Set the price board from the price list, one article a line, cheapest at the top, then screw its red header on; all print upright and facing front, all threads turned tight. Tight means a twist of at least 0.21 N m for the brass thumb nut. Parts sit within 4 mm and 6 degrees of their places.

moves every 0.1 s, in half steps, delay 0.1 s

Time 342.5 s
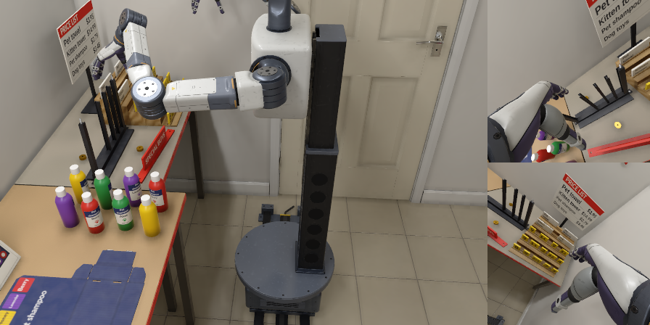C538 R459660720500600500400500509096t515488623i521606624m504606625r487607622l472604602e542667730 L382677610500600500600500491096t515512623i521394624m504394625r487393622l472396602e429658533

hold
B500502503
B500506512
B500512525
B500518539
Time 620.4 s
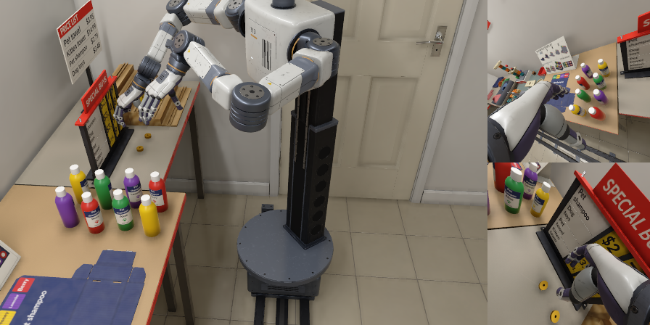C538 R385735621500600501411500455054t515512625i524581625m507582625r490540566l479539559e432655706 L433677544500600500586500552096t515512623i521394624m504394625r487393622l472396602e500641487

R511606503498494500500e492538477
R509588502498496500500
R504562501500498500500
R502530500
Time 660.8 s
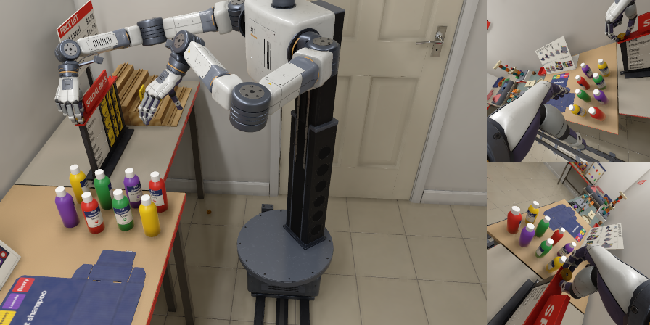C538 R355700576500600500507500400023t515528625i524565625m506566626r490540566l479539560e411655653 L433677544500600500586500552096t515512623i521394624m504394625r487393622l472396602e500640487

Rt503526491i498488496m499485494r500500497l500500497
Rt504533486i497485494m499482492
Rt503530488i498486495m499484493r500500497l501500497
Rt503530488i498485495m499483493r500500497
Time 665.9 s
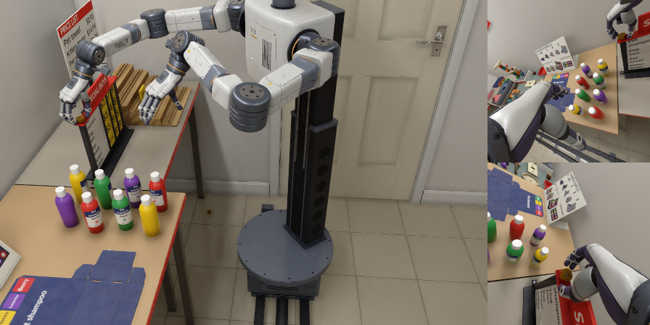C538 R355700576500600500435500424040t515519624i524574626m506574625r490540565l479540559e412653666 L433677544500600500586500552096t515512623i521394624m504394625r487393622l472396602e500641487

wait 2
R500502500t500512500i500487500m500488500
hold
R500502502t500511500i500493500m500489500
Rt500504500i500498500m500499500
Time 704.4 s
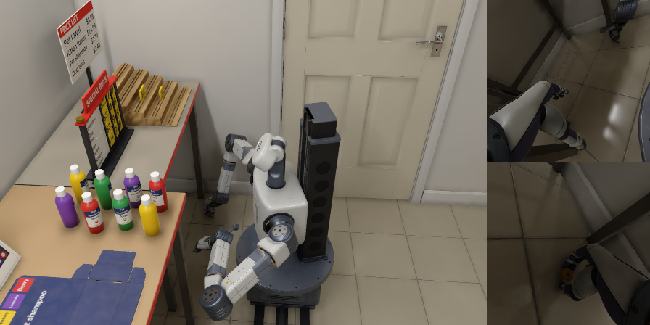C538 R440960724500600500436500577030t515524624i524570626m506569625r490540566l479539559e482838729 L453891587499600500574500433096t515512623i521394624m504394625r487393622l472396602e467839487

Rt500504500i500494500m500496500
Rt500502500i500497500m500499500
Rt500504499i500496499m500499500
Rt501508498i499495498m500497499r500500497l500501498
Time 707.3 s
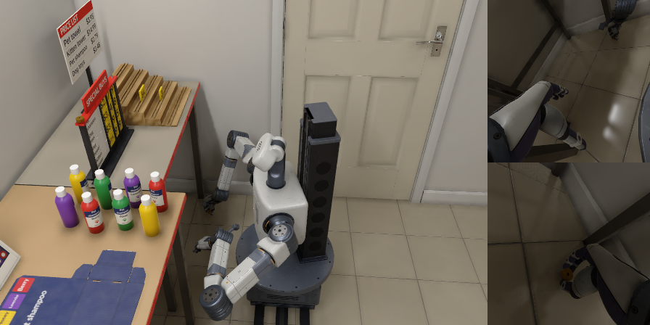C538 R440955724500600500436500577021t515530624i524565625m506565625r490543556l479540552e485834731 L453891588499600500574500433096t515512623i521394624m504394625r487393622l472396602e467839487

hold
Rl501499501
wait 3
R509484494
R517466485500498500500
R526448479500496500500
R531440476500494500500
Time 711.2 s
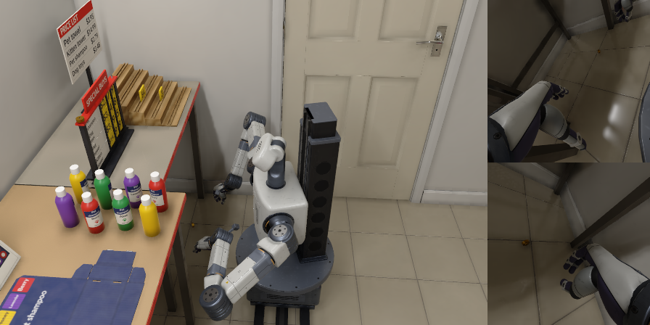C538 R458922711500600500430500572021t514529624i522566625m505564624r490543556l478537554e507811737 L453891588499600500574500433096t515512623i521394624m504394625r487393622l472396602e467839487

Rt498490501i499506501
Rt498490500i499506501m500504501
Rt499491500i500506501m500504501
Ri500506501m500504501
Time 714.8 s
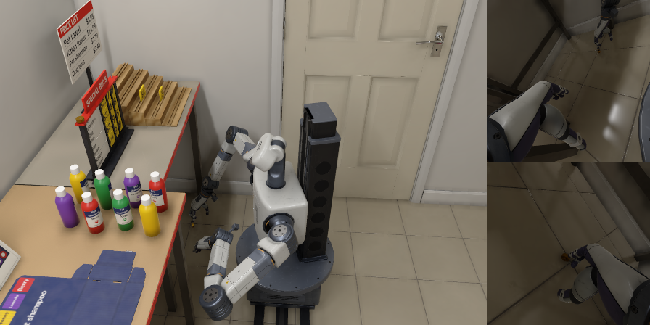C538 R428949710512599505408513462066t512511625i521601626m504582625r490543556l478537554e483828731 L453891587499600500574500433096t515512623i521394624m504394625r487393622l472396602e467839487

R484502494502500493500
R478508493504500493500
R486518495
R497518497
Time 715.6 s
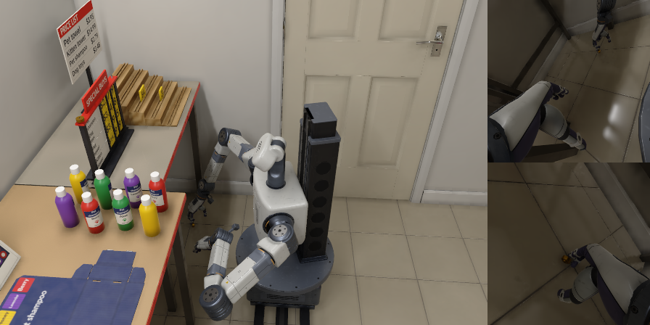C538 R426952709517598507409519462066t512511625i521602626m504582625r490543556l478537554e474827728 L453891588499600500574500433096t515512623i521394624m504394625r487393622l472396602e467839487

R514500505
R514500505
R514500505i500503499
R516500504i500503499
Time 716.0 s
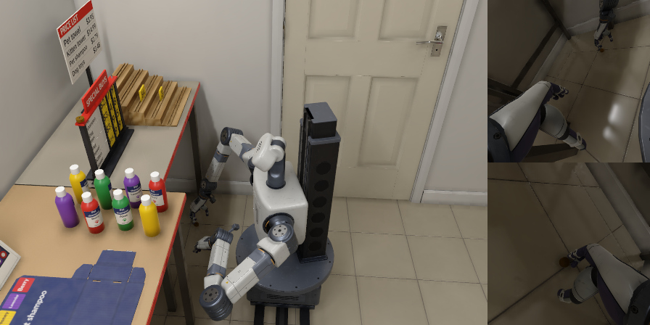C538 R429952710517598507409519462065t512511625i522600626m504582625r490543556l478537554e477827729 L453891588499600500574500433096t515512623i521394624m504394625r487393622l472396602e467839487

R514500505
R514500505
R511500503
R507500502
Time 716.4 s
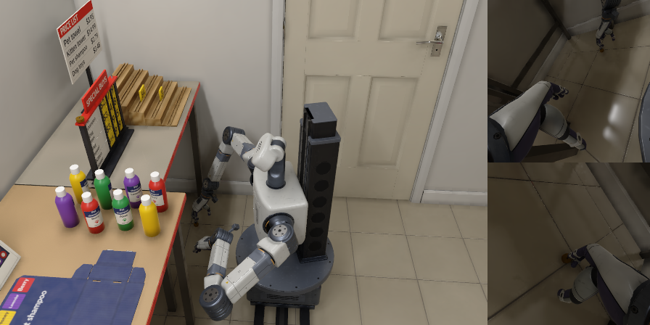C538 R432952711517598507409519462065t512511625i522600626m504582625r490543556l478537554e479827730 L453891587499600500574500433096t515512623i521394624m504394625r487393622l472396602e467839487

hold
hold
hold
R493494496499504502500t503503500i502493499m502496500r500497510l500502506
R485492491498510507500
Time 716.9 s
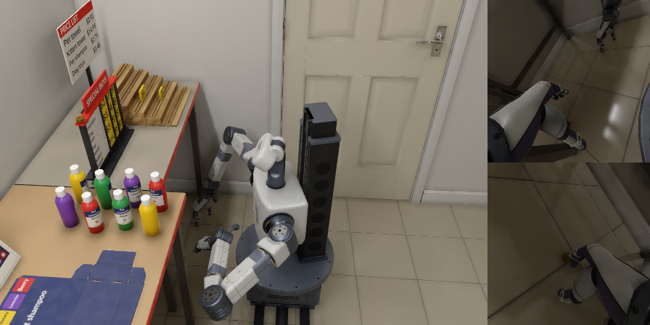C538 R432952711517598507409518462065t512511625i522599626m504581625r490543557l478537554e480827730 L453891587499600500574500433096t515512623i521394624m504394625r487393622l472396602e467839487

R481496488498512509500i501493499
R479504489499514511500t501503500i500491499l501500501
R476506487497514511500t501503500i500488500
R479508489497514511500i500488500
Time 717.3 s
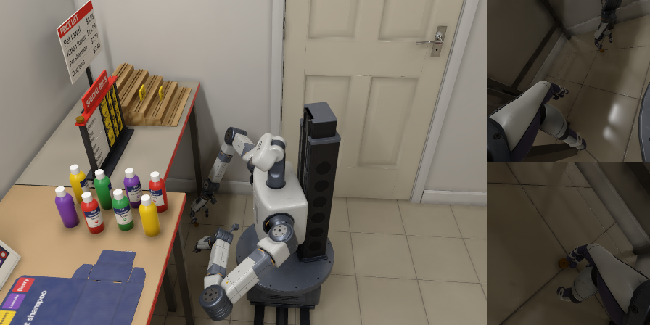C538 R428951709511599504405512470053t515515625i523587625m506578625r490540566l479539560e482829731 L453891587499600500574500433096t515512623i521394624m504394625r487393622l472396602e467839487

R477506489497514511500t500502500i500501500m500498500r500500499
R478508487497514511500t500508499i500501500m500496499r500500498l500501498
R478506487497514511500t500501500i500498500m500499500r499500500l500501500
R481506488497512511500t500504500i500493500m500498500r500500499l500500499
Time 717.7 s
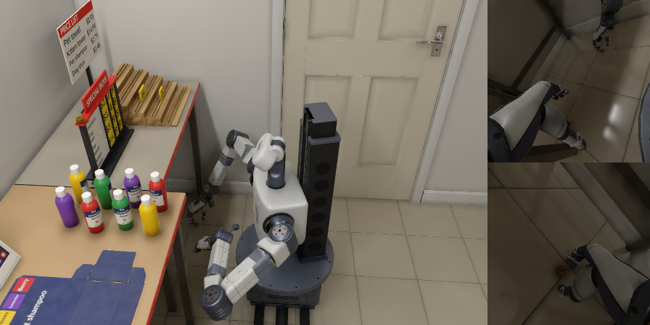C538 R423953706504600501402504479044t515520624i524583625m506575625r490540565l479539559e484834731 L453891588499600500574500433096t515512623i521394624m504394625r487393622l472396602e467839487

R488504493t500496500i500496500m500502500r500500501l500499501
hold
R498500500500500502500
hold
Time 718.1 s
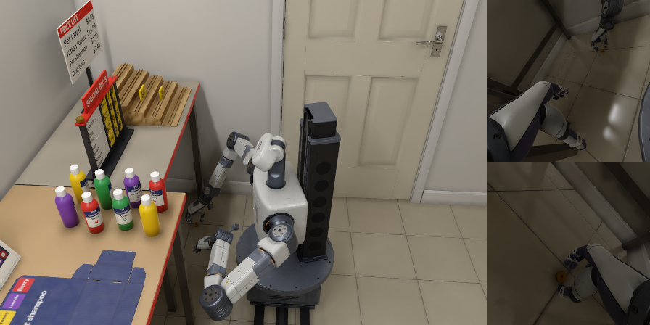C538 R421954705500600500401500483045t515517624i524577625m506577625r490540566l478539559e485837730 L453891587499600500574500433096t515512623i521394624m504394625r487393622l472396602e467839487

hold
hold
R500516500t500505500i500495500m500496500
R501530498
R501536498i500495500m500496500
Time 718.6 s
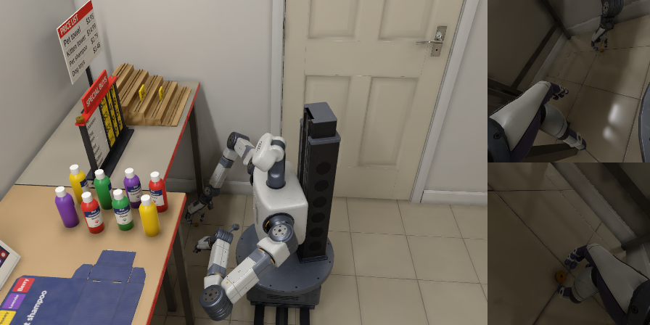C538 R421954705500600500401500483044t515517624i524576625m506576625r490540566l478539560e485837730 L453891587499600500574500433096t515512623i521394624m504394625r487393622l472396602e467839487

R500528500t500504500i500498500m500499500
R500516502t500501500m500499500
Rt500503500i500498500m500499500
Rt500499500i501500500
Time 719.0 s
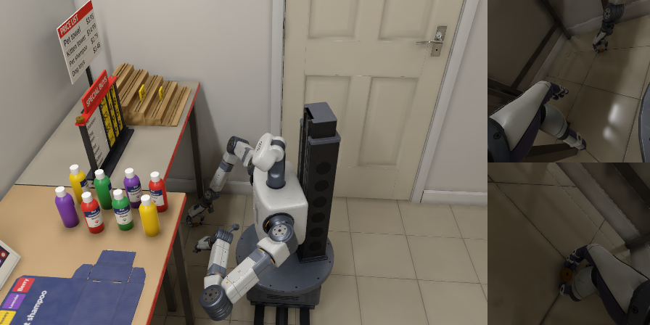C538 R421960705500600500401500483035t515522624i524572625m506573625r490540566l478539560e484842728 L453891587499600500574500433096t515512623i521394624m504394625r487393622l472396602e467839487

Rt500499500i501500500
Ri500500499
Rt500504500i500495500m500491500
R500502498t500509500
Rt500504500m500496500
Rt500505500i500495500m500497500
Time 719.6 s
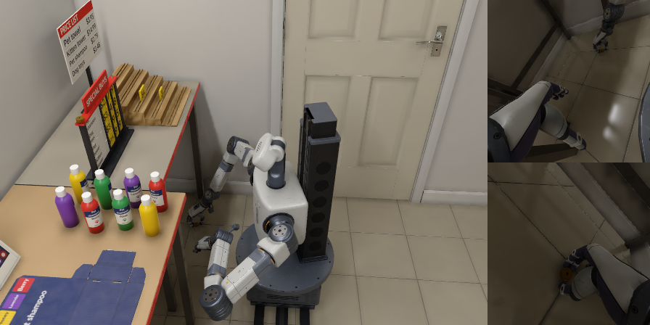C538 R421960705500600500401500483029t515523624i524569625m506565625r490540566l478539560e484842728 L453891587499600500574500433096t515512623i521394624m504394625r487393622l472396602e467839487

R497504497t500506500i500495500
hold
Rt500504499i499499500m501500500
Rt500512497i499496499m500497499r500500499l501501499
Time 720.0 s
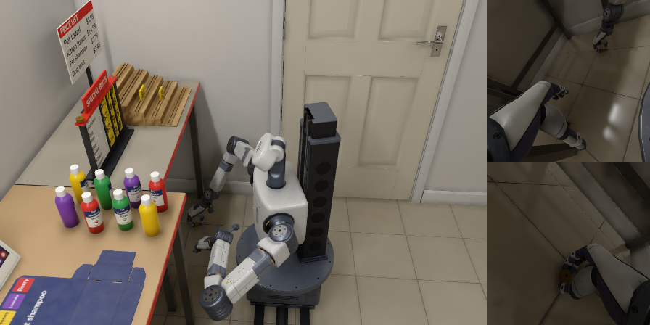C538 R421960705500600500401500483024t515523625i524563626m506562625r490540566l478539560e484842728 L453891587499600500574500433096t515512623i521394624m504394625r487393622l472396602e467839487

R500504498t501518496i499493498m500494498r500500497l501500497
Rt501521495i499492498m499492498l501500497
Rt502520495i499492498m500493498r500500497l501500497
Rt502519495m500494498r500500497l501500497
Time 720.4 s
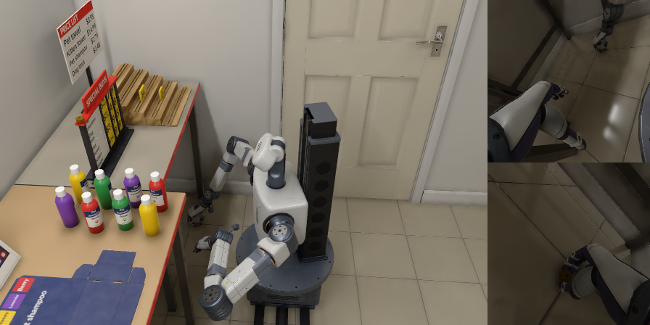C538 R421960705500600500401500483020t515526625i524561625m506560625r490540563l479539557e484842728 L453891587499600500574500433096t515512623i521394624m504394625r487393622l472396602e467839487

Rt501516496i499494498m500496498
Rt501513497i499495498m500497498r500500497l500500498
Rt501511498i499496499m500498499l500500498
Rt501510498r500501498l501499500
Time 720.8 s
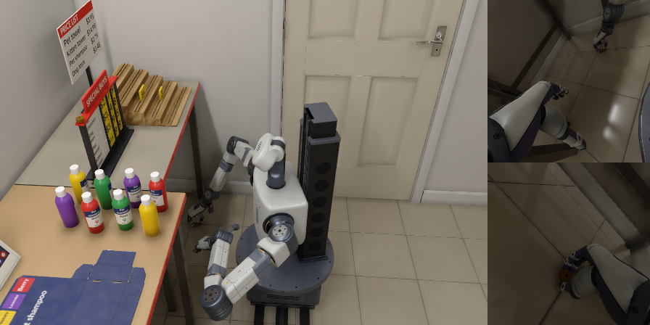C538 R421960705500600500401500483020t515526625i524562625m506560625r490540560l479539554e484842728 L453891587499600500574500433096t515512623i521394624m504394625r487393622l472396602e467839487

Ri499496499
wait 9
R500498498
R500492498
R500484498
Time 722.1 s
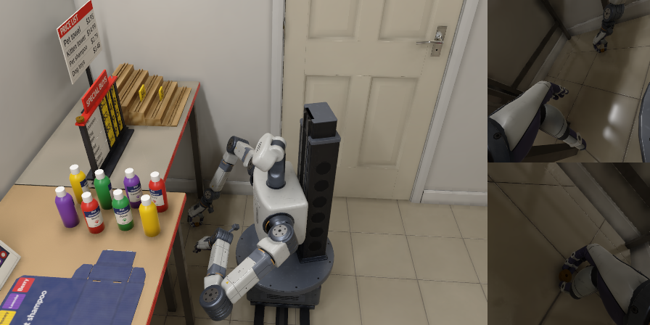C538 R421960705500600500401500483020t515526625i524562626m506561625r490540559l480538554e484842728 L453891587499600500574500433096t515512623i521394624m504394625r487393622l472396602e467839487

R500478500m500496499
R498474500
R498476500
R500484500
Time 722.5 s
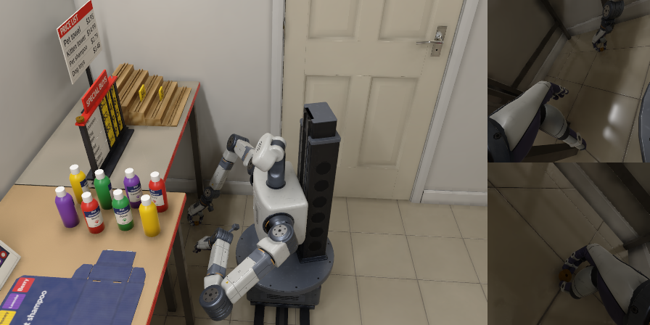C538 R421956705500600500401500483020t515527625i524562626m507561625r490540559l480538554e485839730 L453891587499600500574500433096t515512623i521394624m504394625r487393622l472396602e467839487

hold
hold
hold
R516490500500502500500
R536480503500504500500
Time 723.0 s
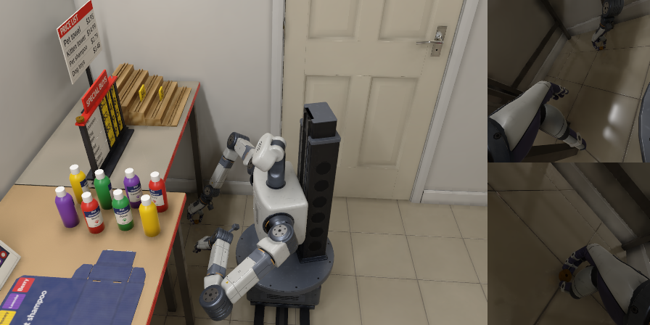C538 R421954705500600500401500483020t515527625i524562626m507561625r490540559l480538554e485837730 L453891587499600500574500433096t515512623i521394624m504394625r487393622l472396602e467839487

R553470505500506500500
R560466508500506500500
R562464507500506500500
R562464507500506500500
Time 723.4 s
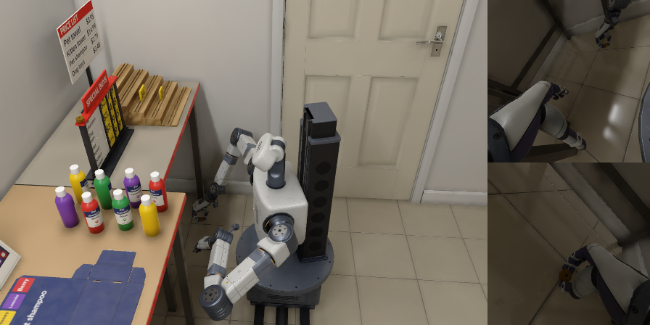C538 R430949706500600500401500487020t515527625i524562626m507561625r490540559l480538554e490831733 L453891588499600500574500433096t515512623i521394624m504394625r487393622l472396602e467839487

R563466505500508498500
R564466507500508498500
R564464507500506500500
R562466507500506500500
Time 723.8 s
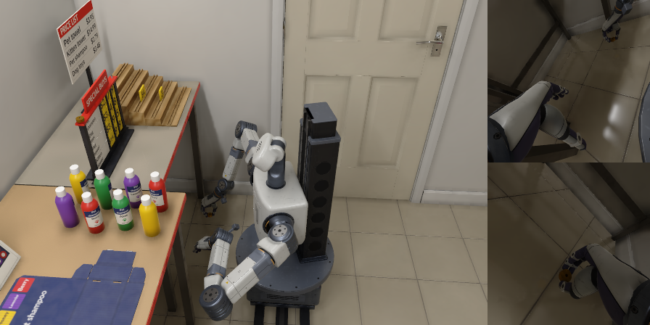C538 R443942707500600500400500492020t515527625i524562626m507561625r490540559l480538554e496821735 L453891587500600500574500433096t515512623i521394624m504394625r487393622l472396602e467839487

R553472505
R540478504500504498500e523476502
R523488502e515486500
R508494500498502500500e506494500
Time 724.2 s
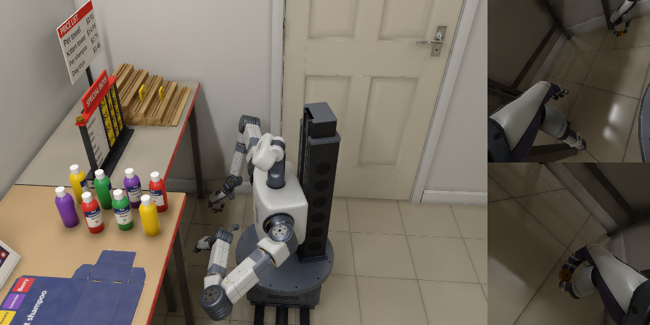C538 R453936708500600500400500495020t515527625i524562626m507561625r490540559l480538554e501813736 L453891587500600500574500433096t515512623i521394624m504394625r487393622l472396602e467839487

hold
hold
hold
R500498500 L500498500
R500494500e502494500 L500494500e500494500
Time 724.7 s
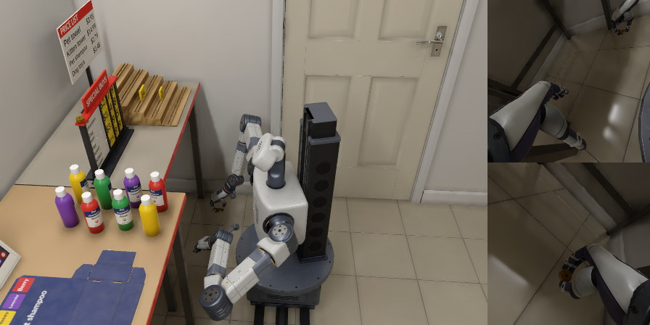C538 R454935708500600499400500496020t515527625i524562626m507561625r490540559l480538554e501813736 L453891587499600500574500433096t515512623i521394624m504394625r487393622l472396602e467839487

R500486500e502486500 L500486500e500486500
R500478500e500478500 L500478500e500476500
R498470500e500470500 L500470500e500470500
R498462500e500462500 L500462500e500462500
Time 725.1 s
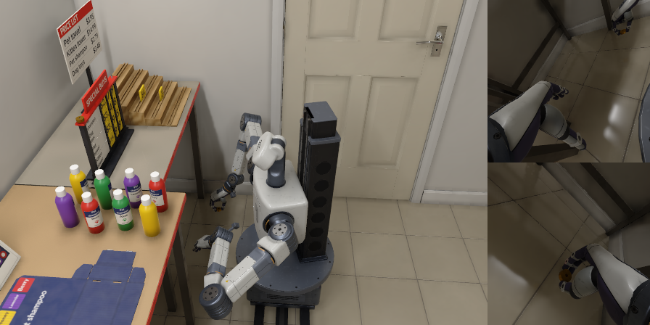C538 R454933708500600499400500496020t515527625i524562626m507561625r490540559l480538554e502810736 L453888587500600500574500433096t515512623i521394624m504394625r487393622l472396602e467836487

R500456500e500456500 L500456500e500458500
R500448500e502450500 L500450500e500452500
R500442500e504444501 L500444500e498448500
R500448500e502448500 L500448500e498450500
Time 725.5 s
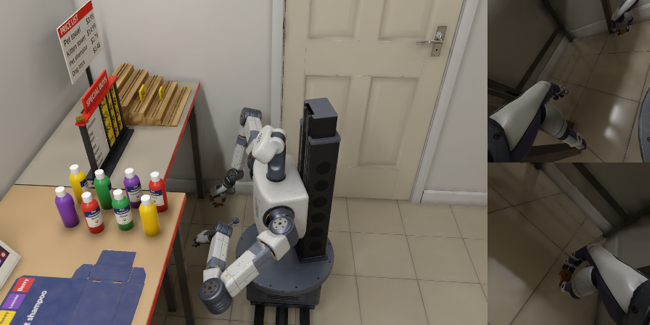C538 R454924708500600499400500496020t515527625i524562626m507561625r490540559l480538554e502802736 L453880587499600500574500433096t515512623i521394624m504394625r487393622l472396602e467828487

R500454500e502456500 L500454500e500456500
R500460500e500460500 L500460500e500458500
R500456500e500456500 L500456500e500456500
R502456500e500456500 L500456500e500456500
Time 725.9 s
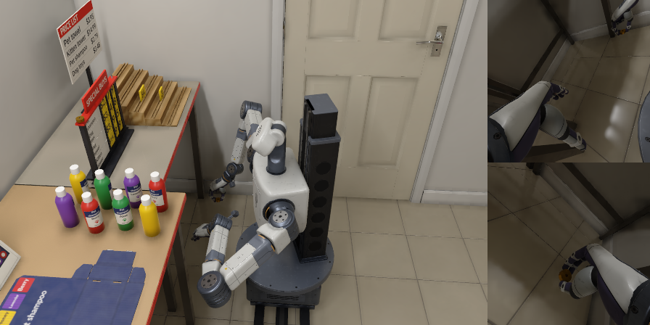C538 R454914708500600499400500496020t515527625i524562626m507561625r490540559l480538554e502792736 L453870587499600500574500433096t515512623i521394624m504394625r487393622l472396602e467819487

R500456500e500456500 L500456500e500458500
R500458500e500460500 L500460500e500460500
R500460500e500460500 L500460500e500460500
R500460500e500460500 L500460500e500458500
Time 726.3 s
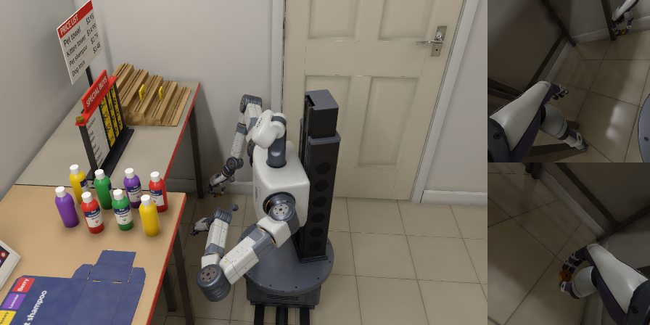C538 R454906708500600500400500496020t515527625i524562626m507561625r490540559l480538554e502783736 L452861587499600500574500433096t515512623i521394624m504394625r487393622l472396602e467810487

R500458500e500460500 L500458500e500458500
R500458500e500458500 L500458500e500458500
R500458500e500458500 L500458500e500458500
R500458500e500458500 L500458500e500458500
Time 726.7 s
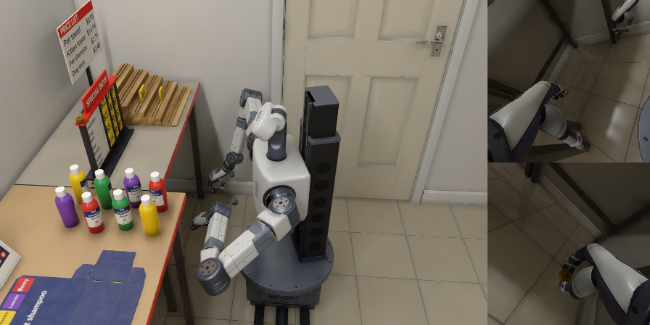C538 R454897708500600499400500496020t515527625i524562626m507561625r490540559l480538554e502775736 L452853587499600500574500433096t515512623i521394624m504394625r487393622l472396602e467802487

R500456500e500458500 L500458500e500458500
R500460500e498460500 L500460500e500460500
R500460500e500460500 L500460500e500460500
R500464500e498464500 L500464500e500462500
